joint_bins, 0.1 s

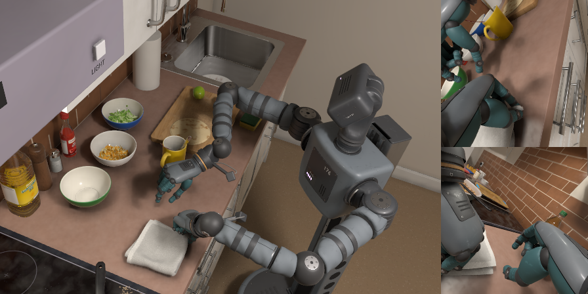R joints 91 56 -94 120 24 -58 79, 545 -135 97, 49 7 -87, 86 12 50, 21, tips 15 22 124, 15 72 126, 6 43 74, -10 40 66, -21 40 60. L joints 81 19 -78 71 101 -64 -45, 502 -36 18, 9 0 -100, 0 100 0, 0, tips 15 -38 125, 16 -54 126, 6 -43 71, -10 -40 63, -21 -39 57. Torso joints 700. Camera 868 664 1116, -38 -63 -68, -90 41 12

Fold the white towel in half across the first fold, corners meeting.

128 128 128 128 128 128 128 54 128 128 128 128 128 128 128 128 128 128 128 128 128 128 128 128 128 128 128 128 128 128 0 128 128 128 128 128 128 128 128 128 128 128 127 128 128 128 128
